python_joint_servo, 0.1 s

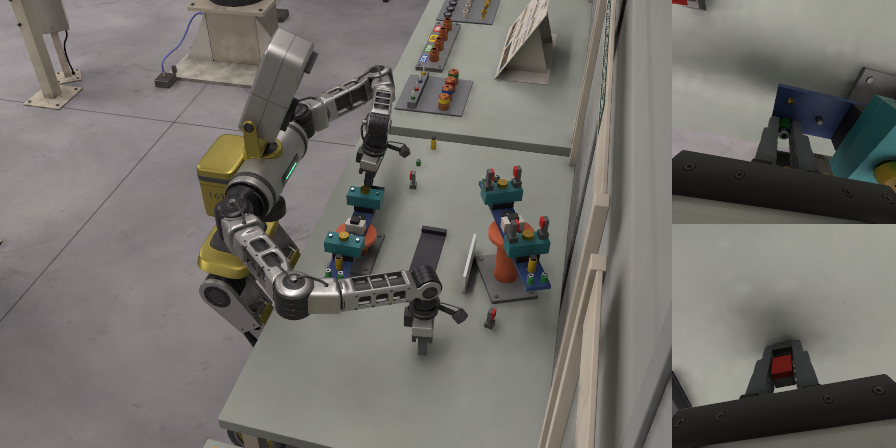R joints 88 45 -92 75 -90 87 21, 531 -294 865, -1 0 -100, 15 -99 0, 21. L joints 96 57 -84 135 -70 97 -100, 266 183 947, -16 0 -99, 0 -100 0, 15. Torso joints 347. Base. Camera 743 -1414 2206, -26 72 -64, 95 30 -5
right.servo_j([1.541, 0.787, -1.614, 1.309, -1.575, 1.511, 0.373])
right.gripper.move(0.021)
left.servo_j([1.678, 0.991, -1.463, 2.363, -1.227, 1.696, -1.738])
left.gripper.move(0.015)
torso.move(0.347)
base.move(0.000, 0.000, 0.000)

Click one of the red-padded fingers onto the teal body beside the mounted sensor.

right.servo_j([1.577, 0.789, -1.600, 1.321, -1.560, 1.556, 0.382])
right.gripper.move(0.000)
left.servo_j([1.658, 0.995, -1.479, 2.368, -1.256, 1.681, -1.744])
left.gripper.move(0.000)
torso.move(0.345)
